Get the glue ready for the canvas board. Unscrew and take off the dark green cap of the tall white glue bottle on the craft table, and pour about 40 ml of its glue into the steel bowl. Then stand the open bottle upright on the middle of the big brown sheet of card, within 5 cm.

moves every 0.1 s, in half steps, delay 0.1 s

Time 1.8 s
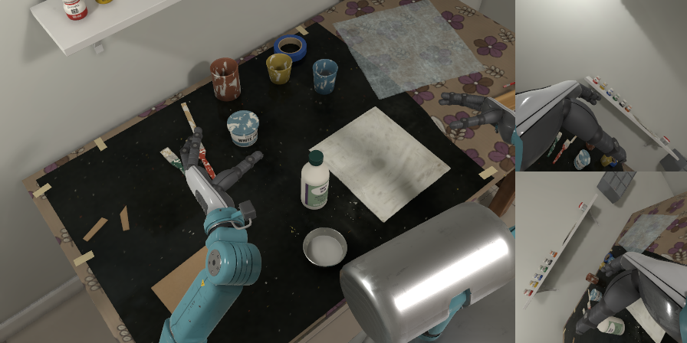C554 R592710436401503512512532594096t515488623i521606624m504606625e630768376 L476678394541503591591509459096t515512623i521394624m504394625e448740314

hold
Rm500498500
Ri498500500m500481499
Ri496500500m500456485
Ri495500500m501445462
Rm502458456
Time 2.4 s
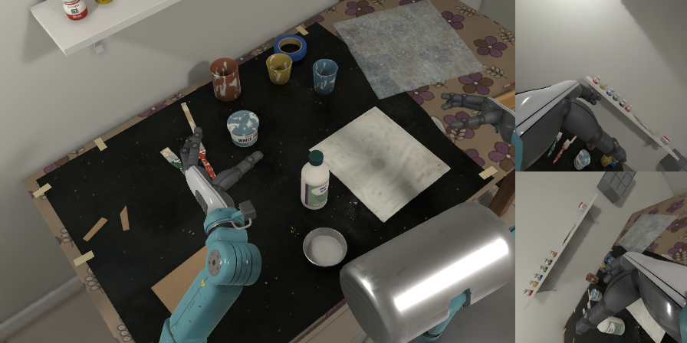C554 R592710436401503512512532594081t515488623i518606624m504562610e630768376 L476678394541503591591509459096t515512623i521394624m504394625e448740314

Ri498500500m502482468
hold
Rm500499494
Ri499499500m500500496
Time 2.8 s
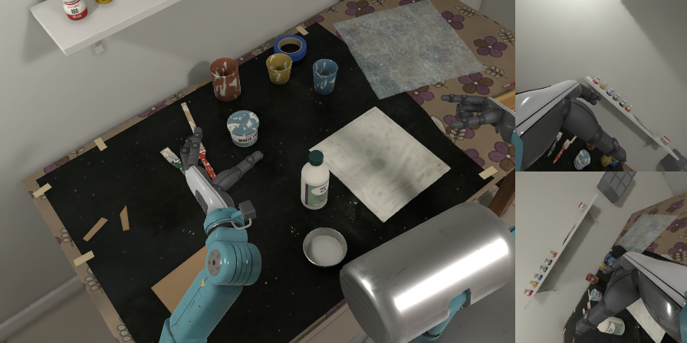C554 R592710436401503512512532594072t515488623i516605624m506544578e630768376 L476678394541503591591509459096t515512623i521394624m504394625e448740314

R493500497497500499500t500506501i499494501 L502504503t500499500
R486500492492498498500t500511501i500489501m500500498 L504512507498502501500t500487503i500508502m500505500
R471502488482498495500t500512501i500486501 L508526516497506502500t500498501i500502501m500503500
R457502480475496490500t500513500i500487500 L512540526497510502500t500489503i500506502m500504501
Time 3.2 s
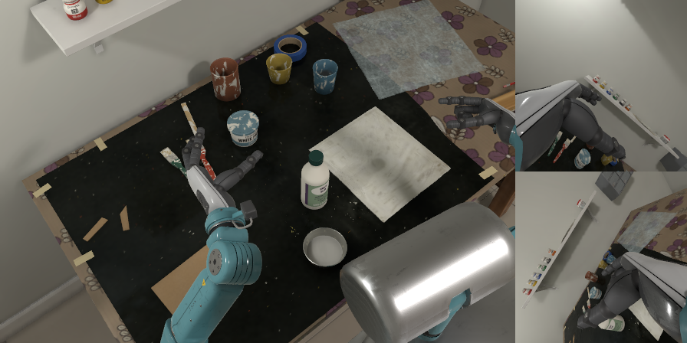C554 R589711435401505511512538592056t515498624i515594625m506544574e631766378 L478681396542504590590509457092t515505625i521399626m504397625e449742314

R445502476468494487500t500512500i500487500 L515550531495510503500t500503499i500499500m500501500
R438502473464494487500t500513500i500489500 L516554533495512503500
R438502473463496486500t500506500i500494500e554434537 L519554533495512503500e506520487
R439504470464498485500t500505500i500496500e557422537 L517556534494512502500
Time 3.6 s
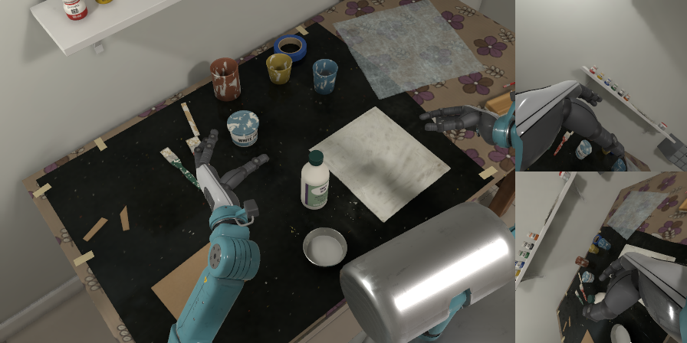C554 R574712429402518504514561578035t515512624i515580625m506544574e640756385 L482694404551509586585509449094t515507624i521399626m504398625e451747311

R439504470463498486500t500503500 L519554533493512504500
R438502473463498486500t500503500i500499500 L518556531493512504500
R438502473464498485500t500503500i500495500 L518556531495512503500
R438502473464498485500t500512498i501486498m500500497 L519558530494512502500
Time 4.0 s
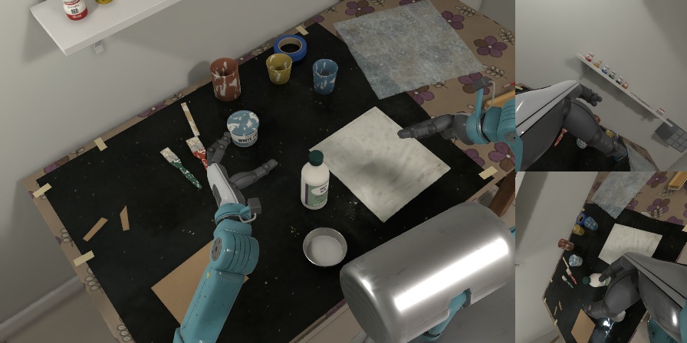C554 R561713422405530496522577560030t515515624i515576625m506544574e648736395 L486706410558514580580509441095t515508624i521398626m504398625e453751309

R447502477471500488500t500501500i500501500m501500500e517392534 L516548525495510503500
R463500483477500491500m500500501e513414520 L512534519497506502500
R471500488484500494500e507426512 L509524514497504502500
R476500492485500495500e498440511 L509522511498506501500
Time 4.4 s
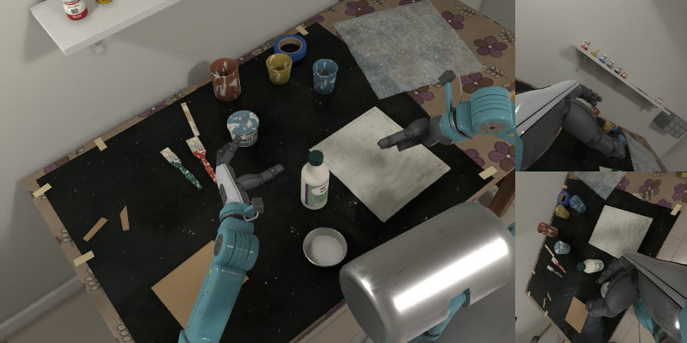C554 R554714418407535492528583548029t515516624i515578625m506544574e651715400 L488713414561517577577508437095t515508624i521398626m504398625e454752309

R476498492485502495500e479472523 L507522512498506501500
R465500486479502492500e433514552 L509534518497506502500
R448504478471500488500 L516546525495510503500
R436504474468500483500 L518556529492512503500
